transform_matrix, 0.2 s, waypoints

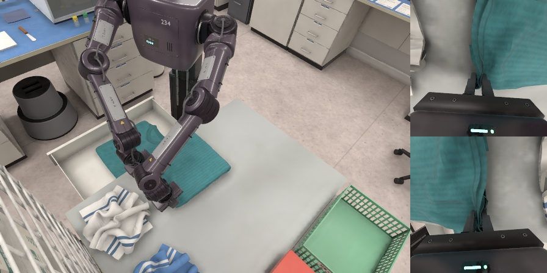R 442 82 800, -29 13 -95, 87 -38 -31, 13. L 521 253 799, -28 13 -95, -87 39 31, 12. Base. Camera 903 482 1816, -58 -19 -79, -40 91 7
right matrix: 0.404 0.869 -0.287 0.442 0.915 -0.383 0.126 0.082 0.000 -0.313 -0.950 0.800; gripper: 0.013
left matrix: -0.405 -0.869 -0.283 0.521 -0.914 0.386 0.125 0.253 0.000 0.310 -0.951 0.799; gripper: 0.012
base: 0.000 0.000 0.000

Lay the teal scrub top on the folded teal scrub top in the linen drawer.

right matrix: 0.403 0.866 -0.296 0.439 0.915 -0.381 0.133 0.084 0.002 -0.325 -0.946 0.800; gripper: 0.007
left matrix: -0.405 -0.865 -0.296 0.517 -0.914 0.383 0.134 0.255 -0.003 0.325 -0.946 0.800; gripper: 0.007
